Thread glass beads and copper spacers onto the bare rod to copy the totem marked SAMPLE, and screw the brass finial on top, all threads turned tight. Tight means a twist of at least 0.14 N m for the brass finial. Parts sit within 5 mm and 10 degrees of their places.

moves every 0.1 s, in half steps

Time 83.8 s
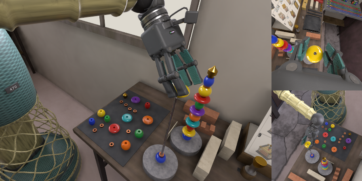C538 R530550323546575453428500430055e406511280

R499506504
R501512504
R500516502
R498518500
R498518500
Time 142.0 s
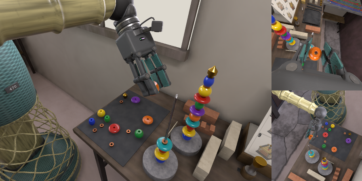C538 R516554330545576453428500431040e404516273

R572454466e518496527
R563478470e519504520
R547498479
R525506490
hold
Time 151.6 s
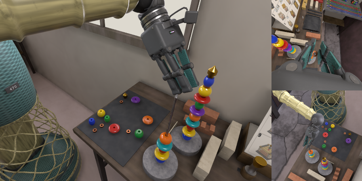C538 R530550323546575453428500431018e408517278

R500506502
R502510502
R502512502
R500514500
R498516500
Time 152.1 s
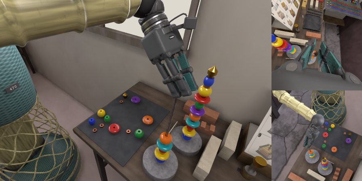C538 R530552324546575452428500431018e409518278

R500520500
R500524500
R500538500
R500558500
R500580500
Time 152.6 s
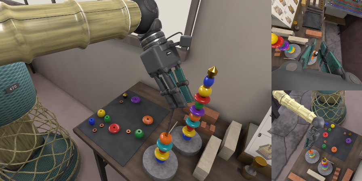C538 R530564323546575452428500431018e410522276

R500594500e511544483
R498600500e513550483
R498600500e511546487
R498588502e510538492
R500568502e509532494
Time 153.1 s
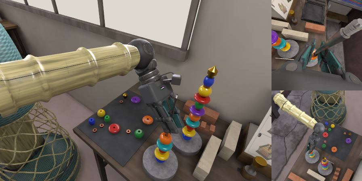C538 R530589323546575452428500431018e413533273

R500548502
R498532500
R498518500500500500512
hold
hold
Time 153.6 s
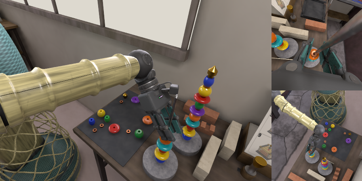C538 R530595323546575452428500431030e414537272

hold
hold
hold
R485494518
R469490536500500500536
R464492561
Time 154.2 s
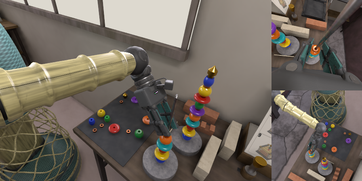C538 R526594328546575452428500431036e414535273

R467502583e519494531
R474512596e530502544
R481520600
R486524602
R485526600
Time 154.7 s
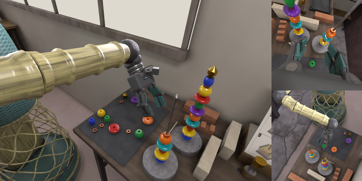C538 R520598354546575452428500431066e422535285

R485528600e537512564
R487528597e537520564
R487530597
R485532598
R483536598
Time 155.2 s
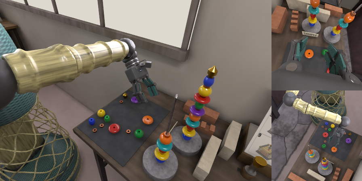C538 R516607381545575452428500431066e431538304

R482538596
R482540592
R479542591e524530571
R477548589e524538571
R476552585
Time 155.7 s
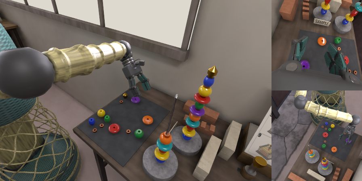C538 R511619405545575452428500431066e439545324

R473556580
R469556571
R472548551
R479538533
R487522517
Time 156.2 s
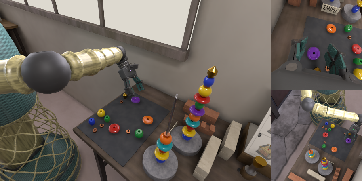C538 R505631420545575452428500431066e442553338

hold
hold
hold
R503514495
R506530490
R508542490
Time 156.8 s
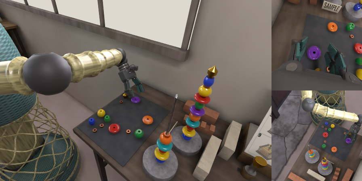C538 R505635419545575452428500431066e442555338

R507542492e503528495
R505534495e503526495
R503524495
R502512498
R500504500
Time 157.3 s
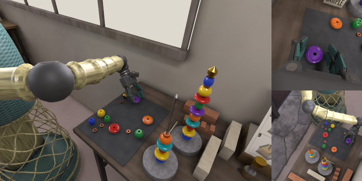C538 R506643418545575452428500431066e443560338

hold
R500498500500498500484
hold
hold
hold
hold
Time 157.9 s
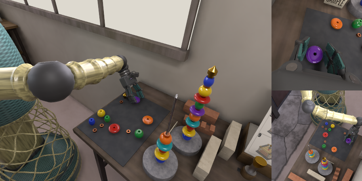C538 R506643418546575453428500430055e443560338

R500500500500500500493
R500500500500500500504
hold
hold
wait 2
R500478500
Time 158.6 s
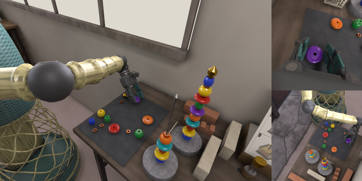C538 R506643418546575453428499430055e443560338

R500454500
R498422498
R497404497
R501390496e489446486
R501388494500502500500
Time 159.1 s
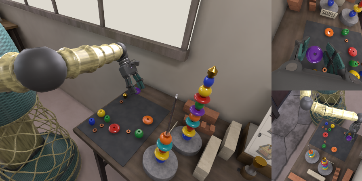C538 R506622417546575453429500430055e441548335

R500390492
R500388490
R499388488
R498388484e468412495
R500390482e464410494
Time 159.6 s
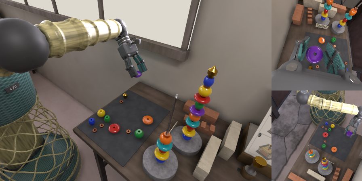C538 R506592414546575453428500430055e435530332

R499388478e464422487
R499390469e456412487
R502394463e456416485
R501394459e461440474
R504402452
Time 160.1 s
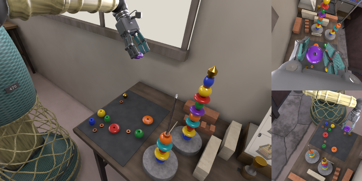C538 R506565407546575453428500430055e424509327

R509408439
R511414428
R512428417
R516442408
R523460401
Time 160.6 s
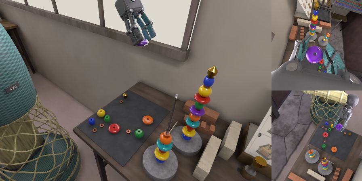C538 R509542385546576453428500430055e415501313

R526474396
R528488395e482512430
R532498395e485518432
R534510394e486522436
R534518396
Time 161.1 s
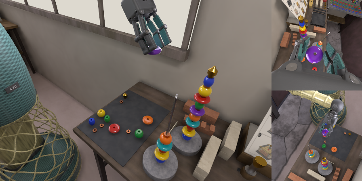C538 R517539357546576453428500430055e410504295

R537524398
R539526399
R538530405
R536532412
R529526430
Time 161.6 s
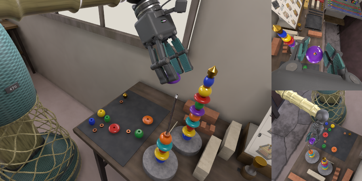C538 R527547330545576453428500431055e408511282

R522518450
R511508475
hold
hold
hold
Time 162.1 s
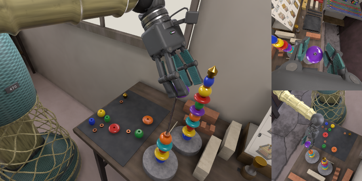C538 R530550323546575453428500431055e407513279

hold
R500500500
R500502500
R500504502
R500508502
R500512502
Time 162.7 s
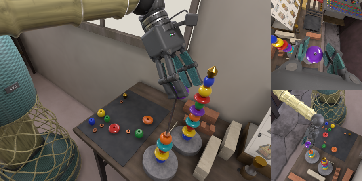C538 R530551323546575453428500431055e407514279

R500516500e503512493
R500516500e503512493
R500518500e503510495
R498520500
R498534500
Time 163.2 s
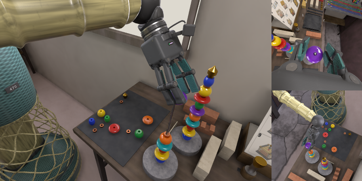C538 R530556323546575453428500430055e408516278

R500554500
R500576500
R500590500
R498596500e513544485
R498596500e515546486
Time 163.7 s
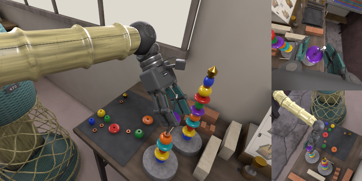C538 R530576323546575452428500431055e411524275

R500586502e512538491
R500564502e509530494
R498544502
R498528500
R498518500500500500511
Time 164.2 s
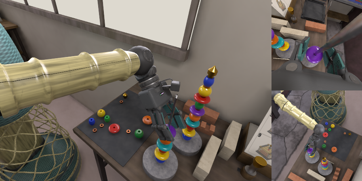C538 R530593323546575453428500431055e413532274

hold
hold
hold
R500500500
hold
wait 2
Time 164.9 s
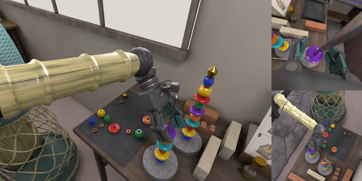C538 R530593323546575452428500431066e413532274

R484494518
R465488536500500500464
R452486560
R445490576
R448504587e515488530
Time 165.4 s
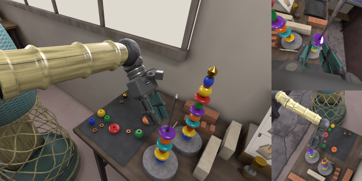C538 R519591337546575453428500430030e413528276

R455518594e525500538
R460528597500498502500e530504544
R462530597500496500500e531504548
R460532597500496500500e532506550
R460534595500496500500e533510554
